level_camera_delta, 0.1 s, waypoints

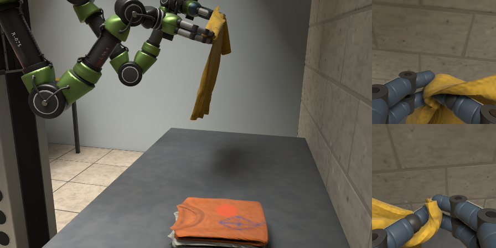R 66 -9 952, 93 30 -19, -20 0 -98, 0, tips 0 -7 143, 12 6 145, -12 7 145. L 133 -81 1273, 93 31 -20, -21 1 -98, 0, tips 0 4 141, 12 -7 144, -12 -8 144. Base. Camera 1268, 0 26 97, 100 -1 0

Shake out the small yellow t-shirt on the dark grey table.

R481565504500500500500t500516492i500488495m500486494 L481565504500500500500t500488494i500511495m500511495 B500500500
